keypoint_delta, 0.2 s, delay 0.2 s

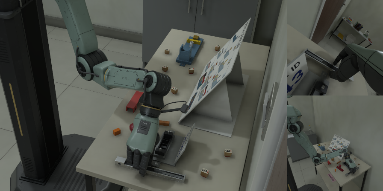R 23 891 825, -1 100 -4, -36 -4 -93, 15, tips 19 32 149, 21 80 150, 8 52 89, -13 49 80. Base. Camera 911, 1 60 80, 100 -2 0

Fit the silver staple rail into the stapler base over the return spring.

R500501500496499490504499510t501507500i501490500m500500500r500500500
